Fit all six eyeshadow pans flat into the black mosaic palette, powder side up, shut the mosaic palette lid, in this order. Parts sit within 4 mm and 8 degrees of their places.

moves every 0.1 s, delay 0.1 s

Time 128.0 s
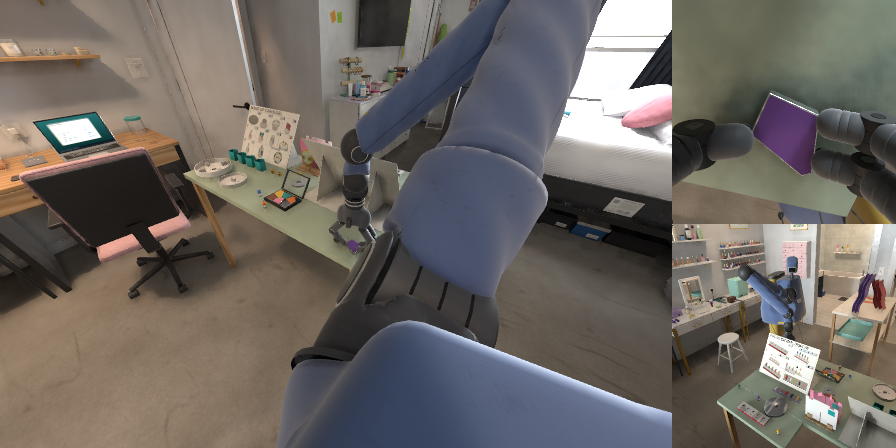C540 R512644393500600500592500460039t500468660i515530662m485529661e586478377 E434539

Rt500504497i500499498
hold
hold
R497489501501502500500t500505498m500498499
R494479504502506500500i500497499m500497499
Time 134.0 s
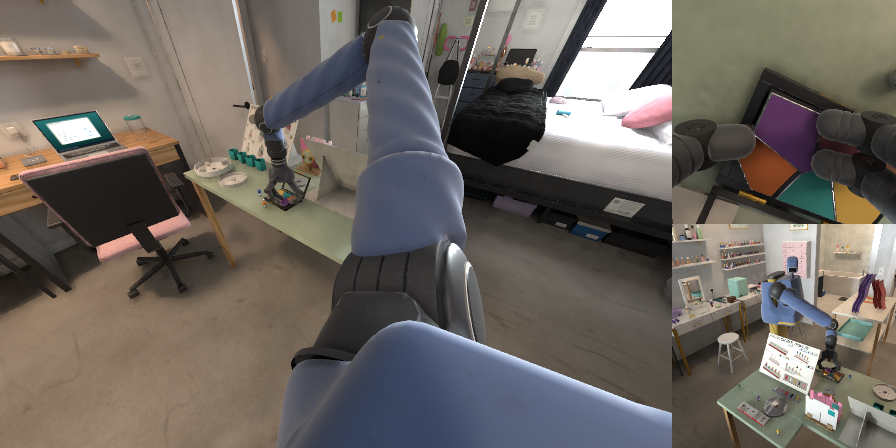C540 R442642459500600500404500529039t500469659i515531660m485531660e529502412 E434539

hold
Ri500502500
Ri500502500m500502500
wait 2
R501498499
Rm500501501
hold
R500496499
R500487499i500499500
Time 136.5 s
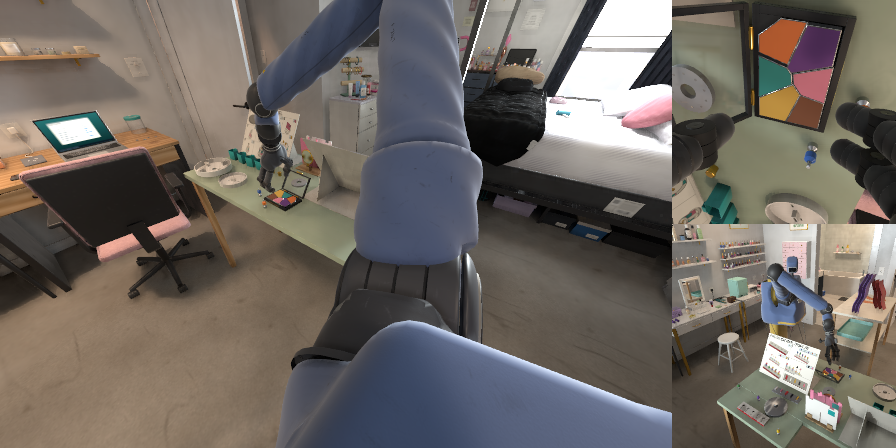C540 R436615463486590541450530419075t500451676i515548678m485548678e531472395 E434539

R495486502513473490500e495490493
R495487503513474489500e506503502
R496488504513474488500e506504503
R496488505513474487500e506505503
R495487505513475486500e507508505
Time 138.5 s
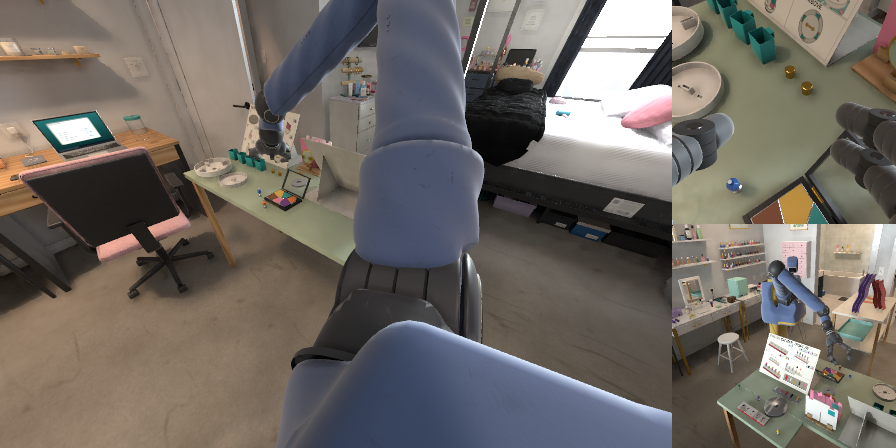C540 R427600487470560574594504534075t500450676i515548678m485548678e530473396 E434539

R517525531502498493500
R523532518498502493500
R522527507496504492500
R516518502494504491500
R508507500496502494500
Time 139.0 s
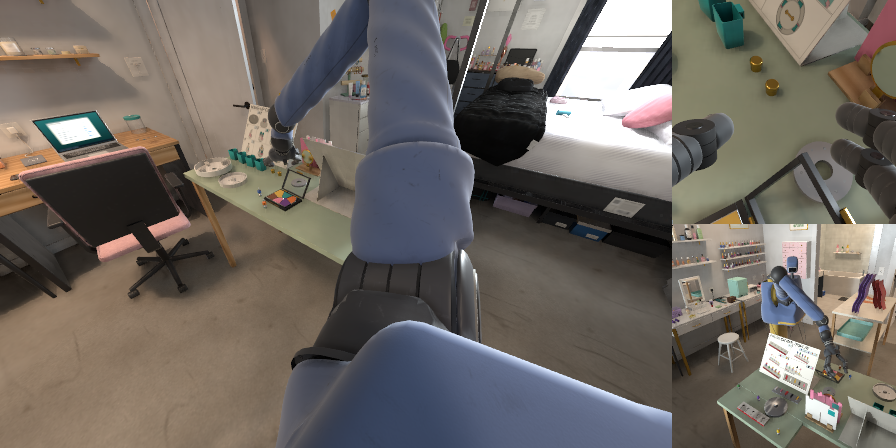C540 R437615499479566573593490535075t500450676i515548678m485548678e523479400 E434539

hold
hold
hold
hold
hold
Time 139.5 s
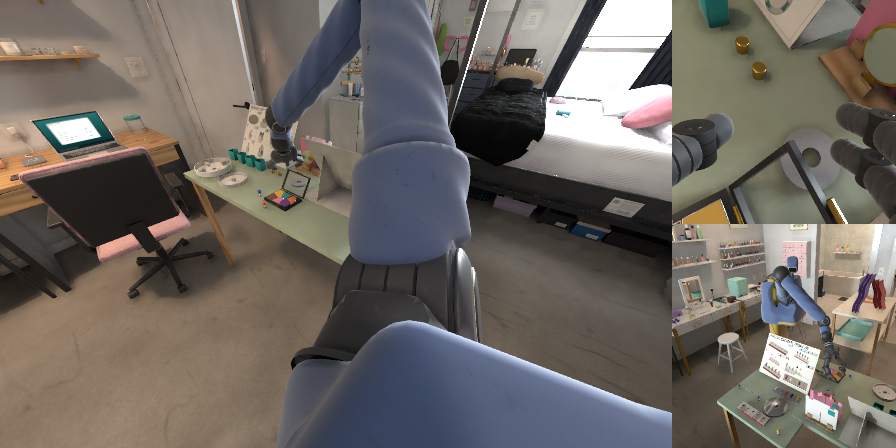C540 R438617500483568571593488535075t500450676i515548678m485548678e522479400 E434539

R500498498
hold
R500498499
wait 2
R500498498
R500504497
R499515496499500500500
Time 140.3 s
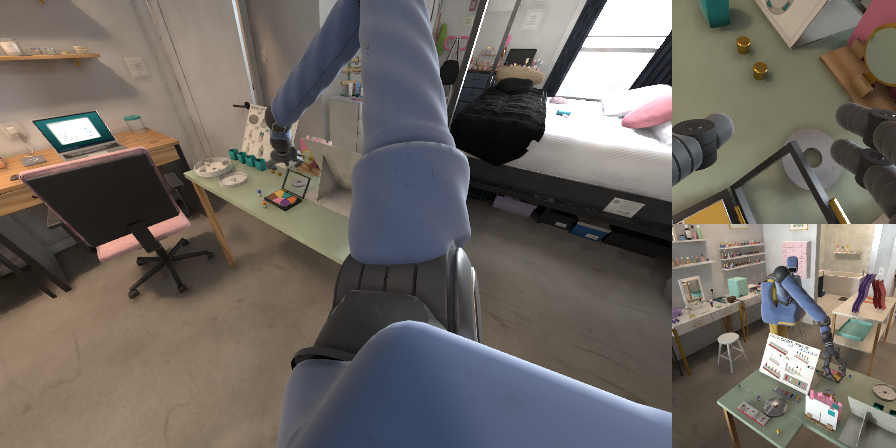C540 R438618499483568571593488535075t500450676i515548678m485548678e522480400 E434539

R499519497
R499513498
R498502495
R495493491500500501500
R491488487
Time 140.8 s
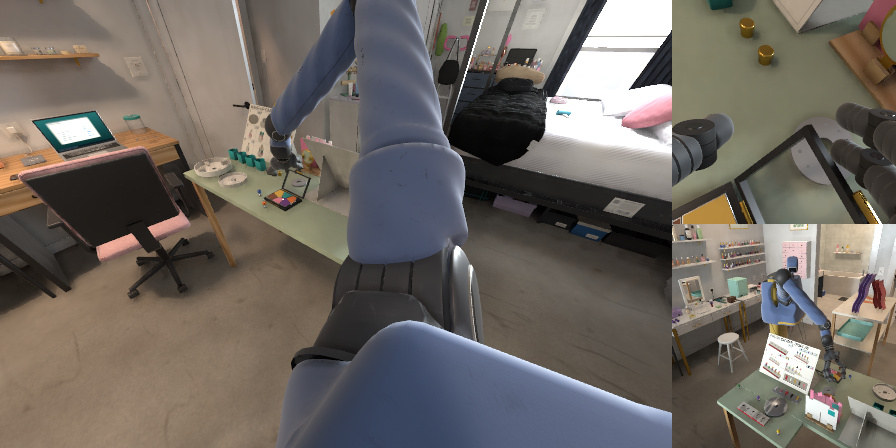C540 R436623497482569571593488535075t500450676i515548678m485548678e520482402 E434539

R487485483
R484485479
R482487477m500499500
R481491475e488500500
R481495475e495510506
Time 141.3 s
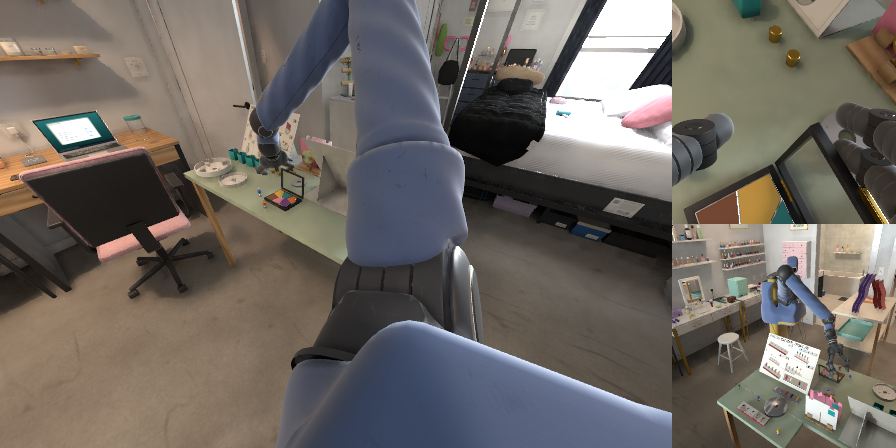C540 R427617486482569571593488535075t500450676i515548678m485549678e515477399 E434539

R481499474m500499500e492511507
R481502475
R480505475
R481510475e483516509
R483514477e489524514
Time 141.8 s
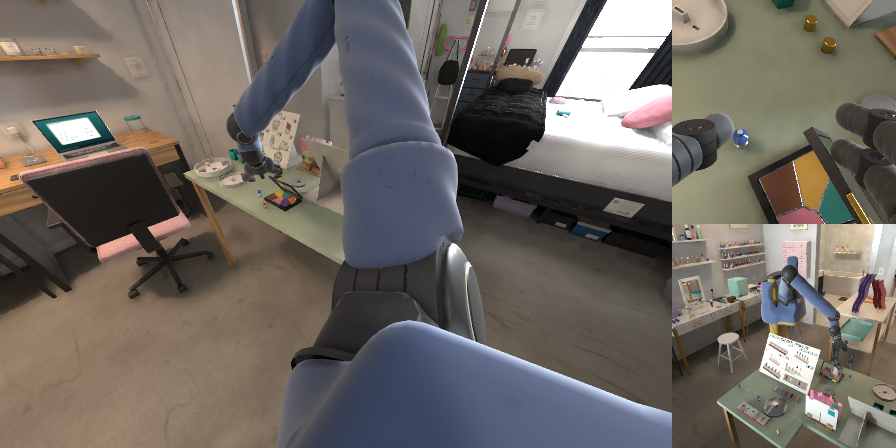C540 R417619474482569571593488535075t500450676i515548678m485548678e509479400 E434539

R486518480e482520510
R487520482e475515506
R488521485e475514505
R492519489e480514505
R496515492e485513504
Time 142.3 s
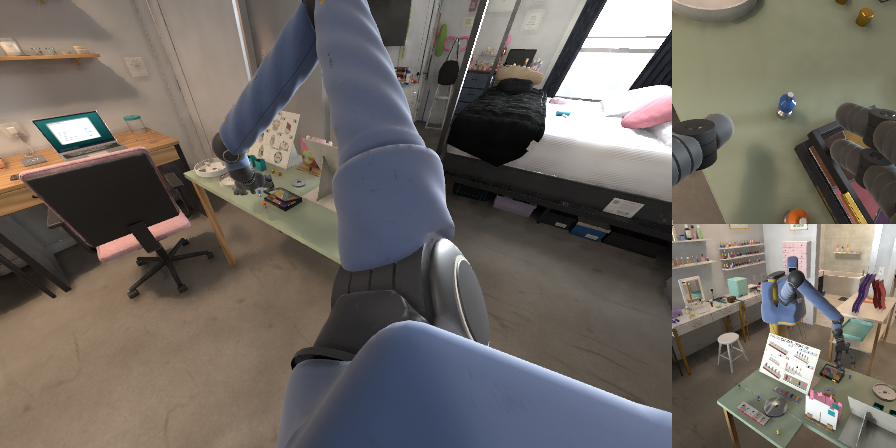C540 R410631465483569571593488534075t500450676i515548678m485548678e498486403 E434539

R498511495e491511504
R499508497e494511505
R500504498e496508504
R501503498500500500500e498507503
hold
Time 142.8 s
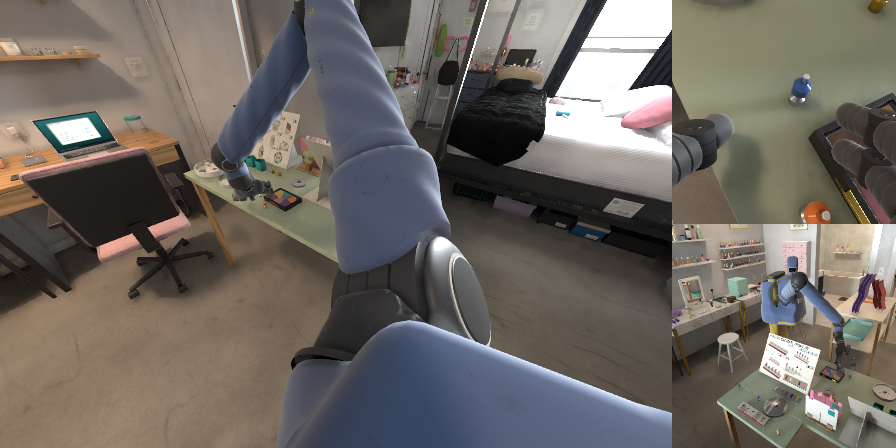C540 R409636463483568571593487534076t500450676i515548678m485550678e493490404 E434539

hold
Rm500497500
R502493498t500498500i500503499m500500501
R502478496i500503500e527503507
R504462490i500502500m500501500e537499506
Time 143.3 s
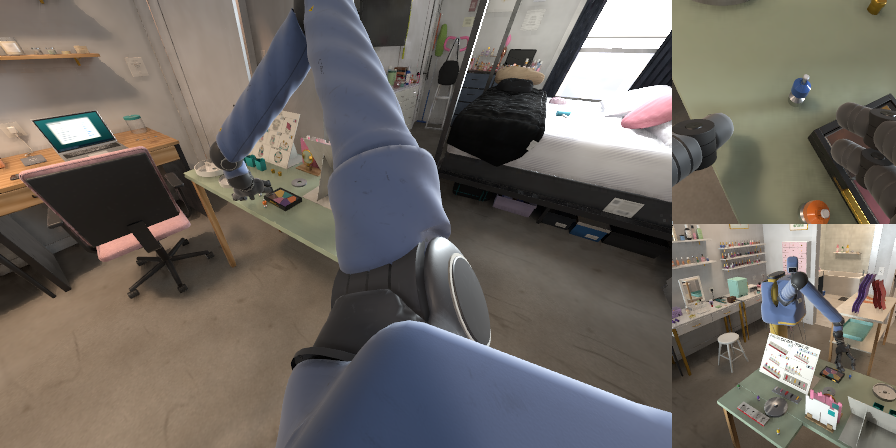C540 R409632463483569571593487534078t500449676i515550678m485550679e498489404 E434539

R507452480e529485496
R506450473m500501499e519477488
R505455473
R504469481
R502486492
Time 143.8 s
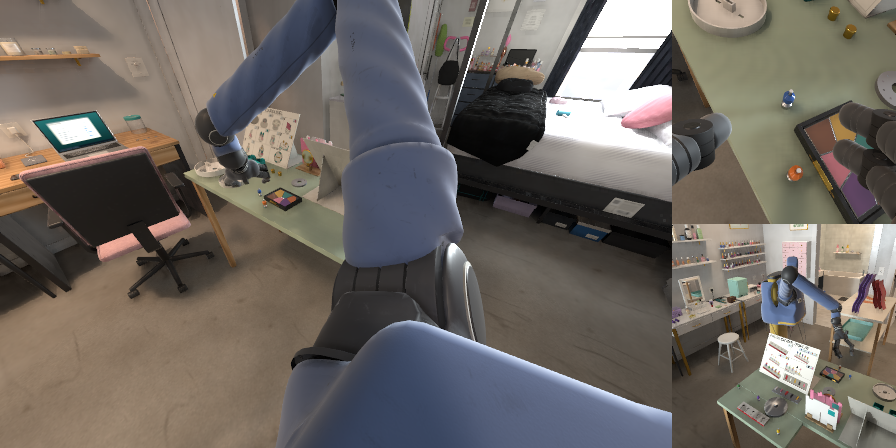C540 R412610452482568571593489535079t500449676i515550678m485550678e509480400 E434539

hold
R500499499
hold
hold
R501497498
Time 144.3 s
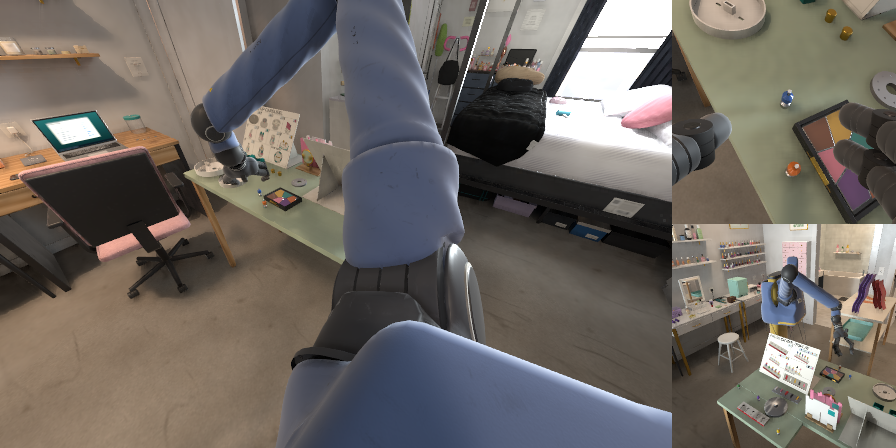C540 R412609451483569571593488534079t500449676i515550678m485551678e509477398 E434539

R501497498
hold
R501498498
hold
hold
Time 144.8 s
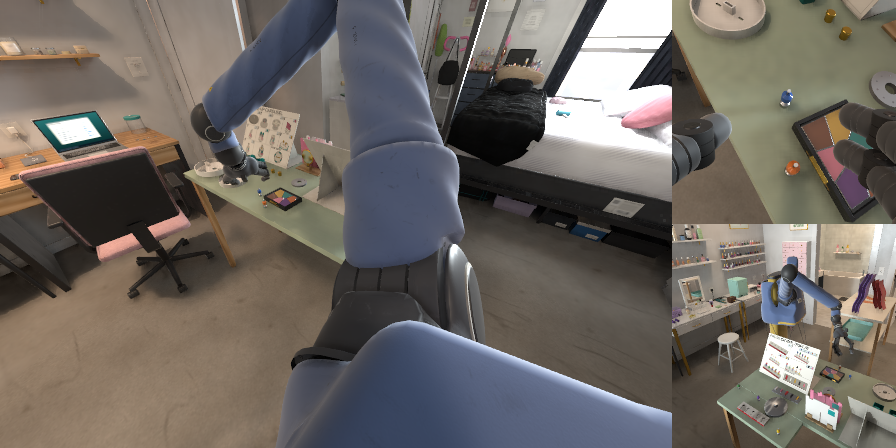C540 R412609451483569571593488534079t500449676i515550678m485551678e509477398 E434539

hold
hold
hold
hold
hold
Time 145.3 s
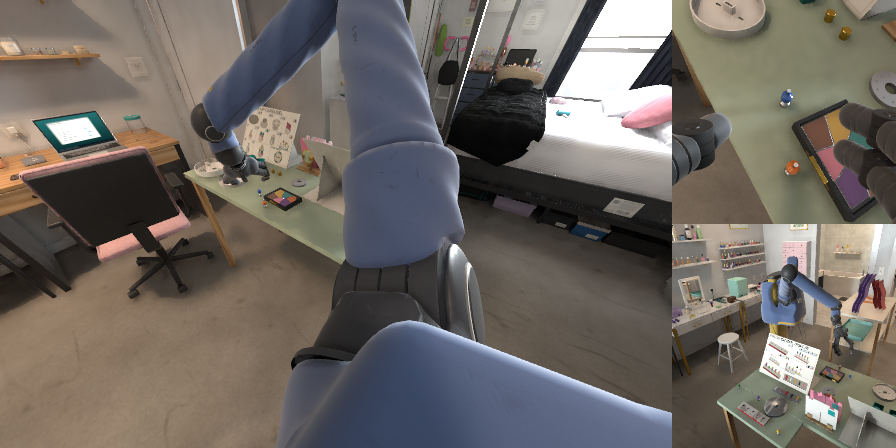C540 R412609451483569571593488534079t500449676i515550678m485551678e509477398 E434539

done
